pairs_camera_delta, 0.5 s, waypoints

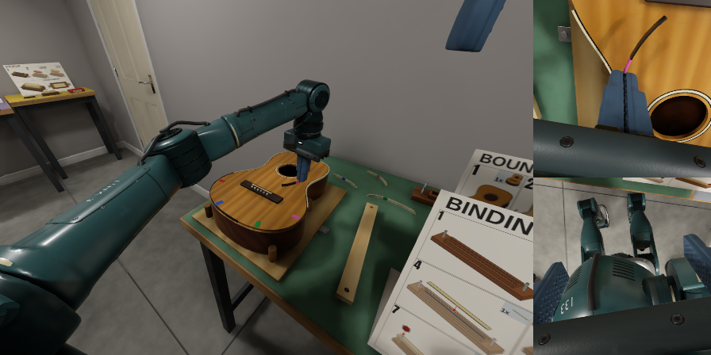R 164 -69 90, 0 83 56, 95 17 -26, 110. L 97 -4 563, 0 83 55, -68 -41 61, 1. Base. Camera 460, 0 -83 -56

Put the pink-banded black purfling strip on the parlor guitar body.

R: position x=+0 y=+0 z=+0 | L: position x=+0 y=+37 z=-49 rotation rx=+0.1 ry=-7.0 rz=-4.6 grip=-1 | base forward=+0 left=+0 turn_left=+0.0
